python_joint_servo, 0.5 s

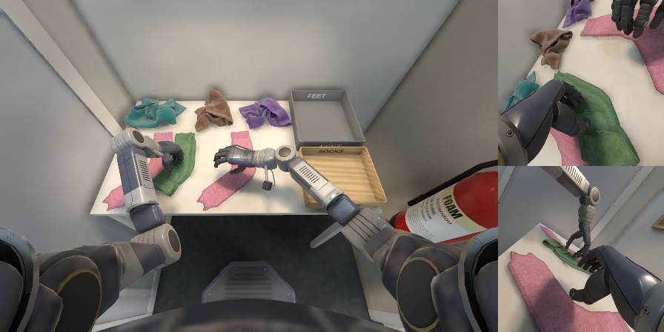R joints 21 32 -64 59 107 -45 -91, 494 89 865, 12 56 -82, 17 80 57, 50, tips 15 14 125, 21 79 126, 4 79 125, -13 80 122, -27 82 110. L joints 8 24 16 74 15 -80 -50, 523 290 839, -14 7 -99, -89 43 16, 34, tips 15 -23 124, 21 -71 126, 4 -71 125, -13 -72 121, -28 -74 109. Torso joints 662. Base. Head 0 58. Camera 103 1 1509, 53 0 -85, 0 -100 0
right.servo_j([0.374, 0.559, -1.113, 1.036, 1.864, -0.792, -1.587])
right.gripper.move(0.050)
right.move_thumb(0.015, 0.014, 0.125)
right.move_index(0.021, 0.079, 0.126)
right.move_middle(0.004, 0.079, 0.125)
right.move_ring(-0.013, 0.080, 0.122)
right.move_little(-0.027, 0.082, 0.110)
left.servo_j([0.133, 0.427, 0.284, 1.299, 0.256, -1.388, -0.872])
left.gripper.move(0.034)
left.move_thumb(0.015, -0.023, 0.124)
left.move_index(0.021, -0.071, 0.126)
left.move_middle(0.004, -0.071, 0.125)
left.move_ring(-0.013, -0.072, 0.121)
left.move_little(-0.028, -0.074, 0.109)
torso.move(0.662)
base.move(0.000, 0.000, 0.000)
head.move(-0.001, 1.012)

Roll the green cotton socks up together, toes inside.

right.move_middle(0.004, 0.080, 0.125)
left.servo_j([0.140, 0.396, 0.294, 1.288, 0.293, -1.339, -0.910])
left.move_index(0.021, -0.071, 0.125)
